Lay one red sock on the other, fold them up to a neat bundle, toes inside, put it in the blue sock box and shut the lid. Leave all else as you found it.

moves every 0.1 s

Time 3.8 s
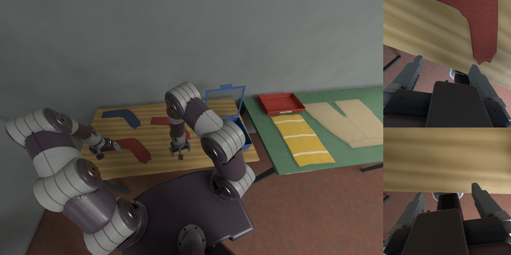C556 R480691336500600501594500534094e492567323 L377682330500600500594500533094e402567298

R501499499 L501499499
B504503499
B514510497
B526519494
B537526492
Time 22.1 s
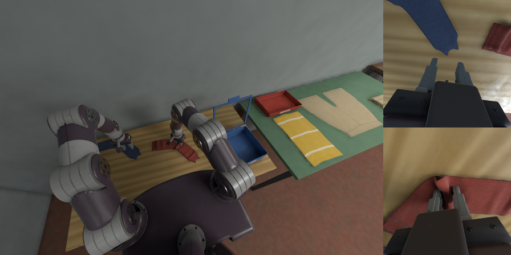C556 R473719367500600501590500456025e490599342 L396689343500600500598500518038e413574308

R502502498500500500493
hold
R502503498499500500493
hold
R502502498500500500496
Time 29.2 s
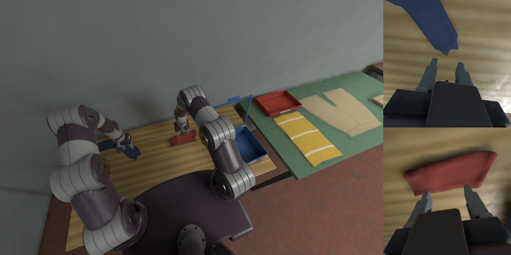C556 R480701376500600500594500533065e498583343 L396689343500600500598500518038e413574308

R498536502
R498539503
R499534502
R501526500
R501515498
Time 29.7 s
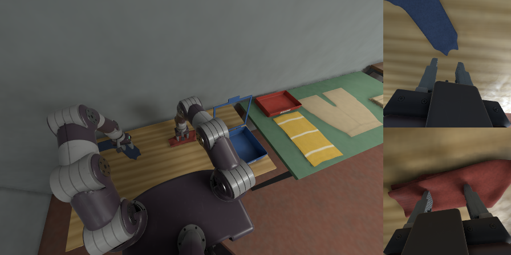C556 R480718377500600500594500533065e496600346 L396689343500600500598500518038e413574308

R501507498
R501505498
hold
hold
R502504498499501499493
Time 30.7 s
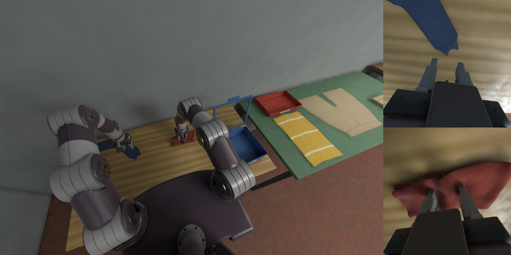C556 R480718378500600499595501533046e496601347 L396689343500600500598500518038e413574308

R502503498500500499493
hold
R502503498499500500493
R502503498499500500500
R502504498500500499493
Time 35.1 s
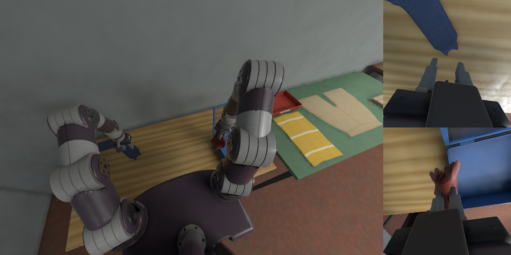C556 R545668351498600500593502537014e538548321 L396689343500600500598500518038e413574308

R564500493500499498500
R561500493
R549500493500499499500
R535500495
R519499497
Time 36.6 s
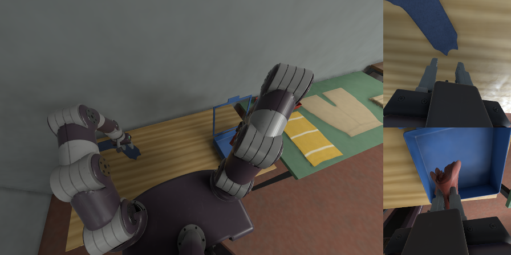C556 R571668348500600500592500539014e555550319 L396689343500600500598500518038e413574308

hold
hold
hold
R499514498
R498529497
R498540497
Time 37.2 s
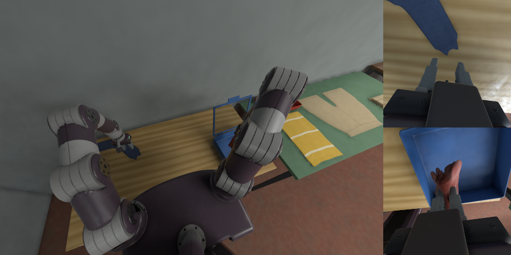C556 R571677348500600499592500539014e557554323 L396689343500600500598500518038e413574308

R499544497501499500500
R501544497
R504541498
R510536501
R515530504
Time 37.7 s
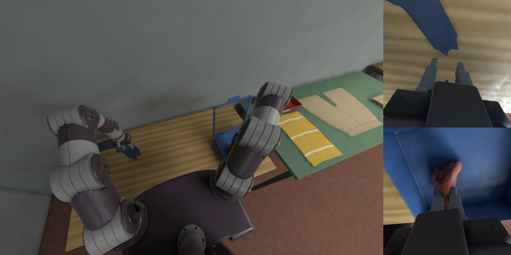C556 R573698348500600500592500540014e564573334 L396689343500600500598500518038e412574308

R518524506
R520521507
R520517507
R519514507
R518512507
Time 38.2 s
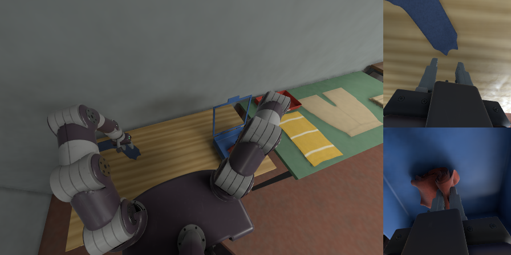C556 R584710353500600500592500539014e572585336 L396689343500600500598500518038e412574308

R517510507
R516509506
R515508506
R509504503
hold
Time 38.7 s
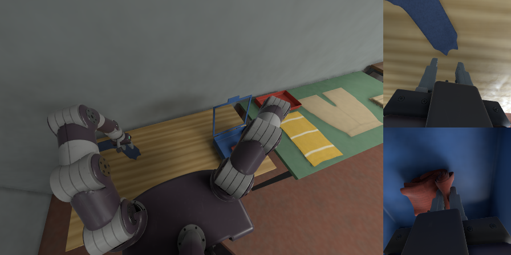C556 R591714356500600500592501540014e576591337 L396689343500600500598500518038e412574308

R501500500
hold
hold
R506499502500500500540
R511497504500500500540
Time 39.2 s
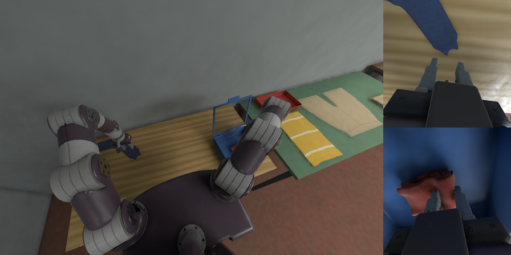C556 R593713357500600500592501540046e577592337 L396689343500600500598500518038e413574308

R512494504501500500524
R511490504
R506478502
R500466500500502500500
R492454503501509502500
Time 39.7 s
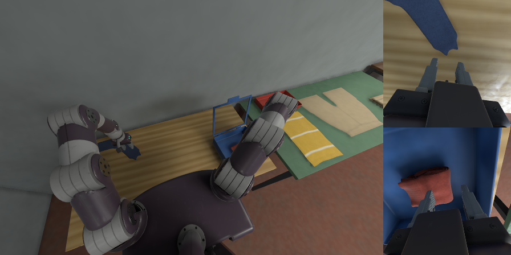C556 R596702359499600501593500537055e577585334 L395689343500600500598500518038e412574308

R486446507502517505500
R482445511503523508500
R480447513503527510500
R479448514503529511500
R479448515504530511500
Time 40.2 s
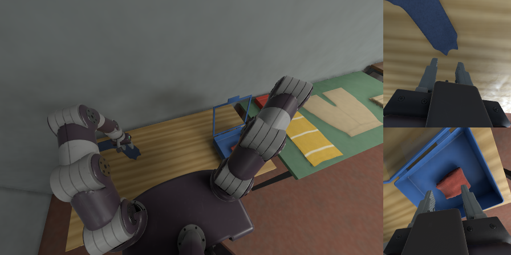C556 R586674365487599510599514492055e569564327 L396689343500600500598500518038e412574308

R479448515504530511500
R479448515504529511500
R479448515504529511500
R479448515504529511500
R479448517504529511500
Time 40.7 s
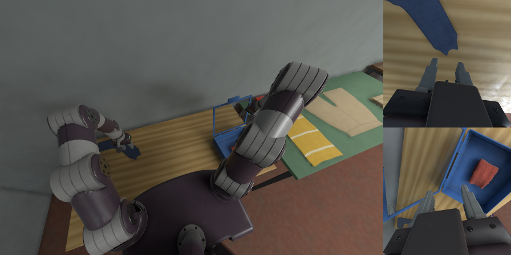C556 R575646374480594528576533444055e559548317 L396689343500600500598500518038e412574308

R480451520504529510500
R478461531503528510500
R478473540503526510500
R482484539503520507500
R487491531503513505500
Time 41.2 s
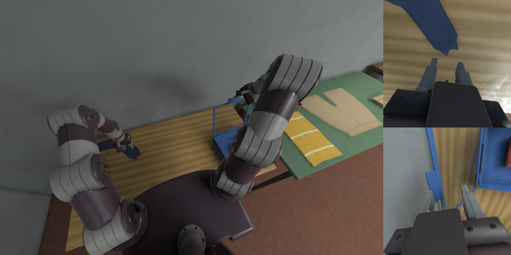C556 R565631392482589541539545420055e551542315 L396689343500600500598500518038e413574308

R492496517502507503500
hold
hold
hold
R498509503
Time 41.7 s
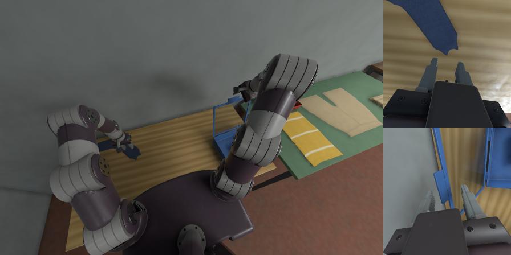C556 R564631395482588543535547419055e550543317 L396689343500600500598500518038e413574308

R495518508
R494522509
R495520505501501500500
R503507488504501502500
R512494468508500503500
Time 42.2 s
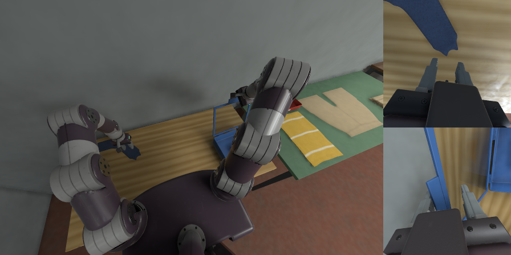C556 R563639394480586547534551421055e551547319 L396689343500600500598500518038e413574307

R518489455509500504500
R520492450509500504500
R521497450507500503500
R521502450505500502500
R520508450503500501500e511498479
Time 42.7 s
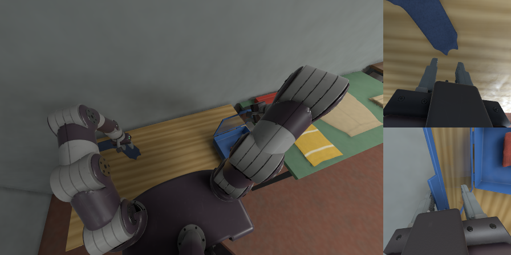C556 R574637369476577558531563429055e555543303 L396689343500600500598500518038e412574308

R520513451501500501500e514501484
R519518452500500501500e517505486
R518523453501500501500e521509486
R517528456e527513489
R516533459500500500500
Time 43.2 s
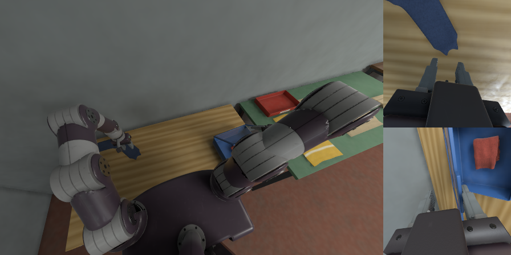C556 R584650345474576560530566431055e566546296 L396689343500600500598500518038e412574308

R515538463500500500500
R512542467501500501500
R510546472
R508549477501500500500
R506550482
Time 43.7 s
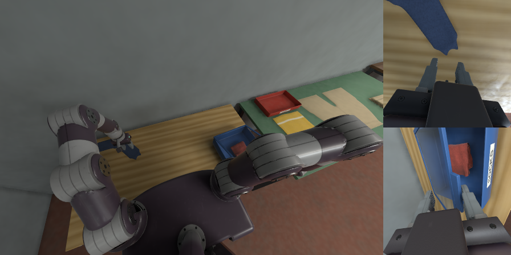C556 R591674330473573562529568433055e584564290 L395689343500600500598500518038e412574309

R504550486500501500500
R502544491500501500500
R500534494
R499520497500500500500
R499510499
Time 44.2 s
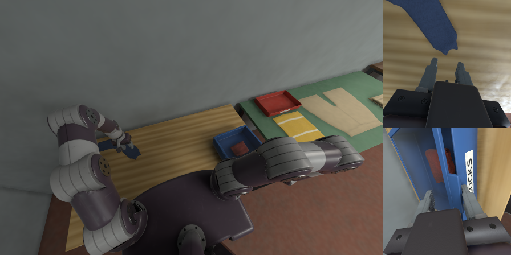C556 R592693327473573563529568433055e594583288 L395689343500600500598500518038e412574308

R499505499
R499504499
R499504500
R499504500
R499504500
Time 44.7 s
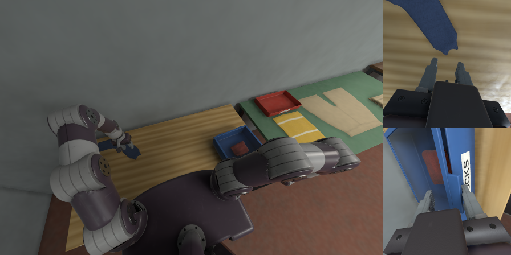C556 R592696327473573563529568433055e595586288 L395689343500600500598500518038e412574309

R499505500
R499505500
R499504499
R502501492
R505496485
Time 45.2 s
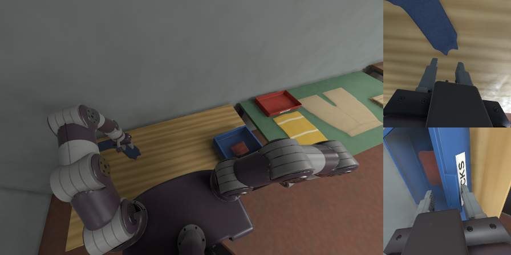C556 R593698324473573563529568433055e596588287 L396689343500600500598500518038e412574308

R507484481
R507472481501500500500
R505460486
R503454492
R500469497
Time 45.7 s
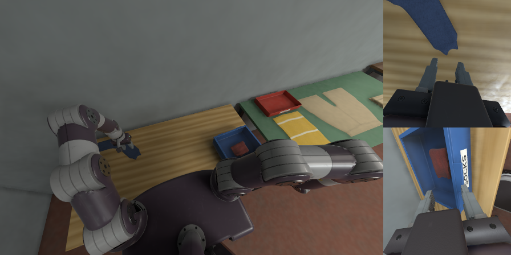C556 R596680318474573563529568433055e592574281 L396689343500600500598500518038e412574309

hold
R500498500
hold
hold
hold
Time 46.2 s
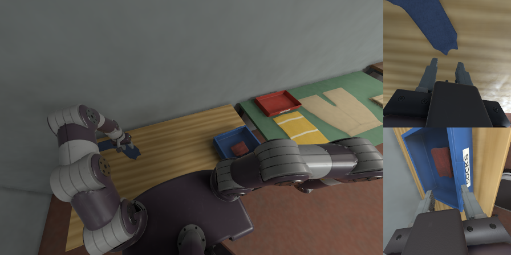C556 R596679318473573563528569433055e591572280 L395689343500600500598500518038e412574308

hold
hold
hold
hold
hold
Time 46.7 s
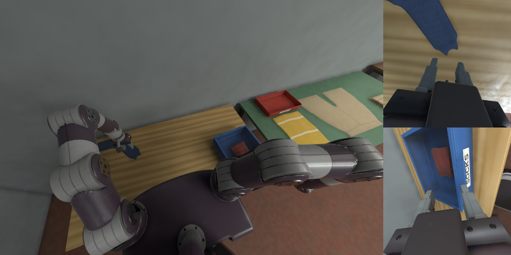C556 R596679318473573563528569433055e591572280 L396689343500600500598500518038e412574308

hold
hold
hold
hold
hold
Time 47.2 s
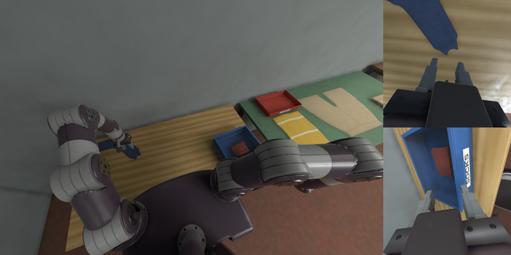C556 R596679318473573563528569433055e591572280 L396689343500600500598500518038e412574308

done
